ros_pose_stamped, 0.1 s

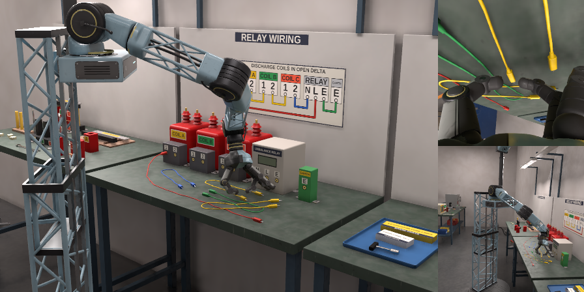R 582 237 26, 13 -35 -93, 98 20 6, 28, tips 0 -27 158, 30 122 159, 0 24 160, -30 122 159. Base. Camera 459 -1898 763, 1 97 -24, 100 -1 0
pose: {position: {x: 0.5823, y: 0.2370, z: 0.0261}, orientation: {x: 0.624, y: 0.759, z: -0.096, w: 0.162}}
gripper: {position: 0.0275}
thumb: {thumb_x: 0.0000, thumb_y: -0.0267, thumb_z: 0.1580}
index: {index_x: 0.0303, index_y: 0.1220, index_z: 0.1594}
middle: {middle_x: 0.0000, middle_y: 0.0242, middle_z: 0.1604}
ring: {ring_x: -0.0303, ring_y: 0.1220, ring_z: 0.1595}
base: {forward: 0.0000, left: 0.0000, turn_left: 0.000}

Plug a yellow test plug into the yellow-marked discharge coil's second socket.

pose: {position: {x: 0.5843, y: 0.2351, z: 0.0089}, orientation: {x: 0.631, y: 0.753, z: -0.097, w: 0.161}}
gripper: {position: 0.0281}
thumb: {thumb_x: 0.0000, thumb_y: -0.0271, thumb_z: 0.1585}
index: {index_x: 0.0303, index_y: 0.1256, index_z: 0.1559}
middle: {middle_x: 0.0000, middle_y: 0.0243, middle_z: 0.1603}
ring: {ring_x: -0.0303, ring_y: 0.1256, ring_z: 0.1559}
base: {forward: -0.0002, left: 0.0000, turn_left: 0.000}
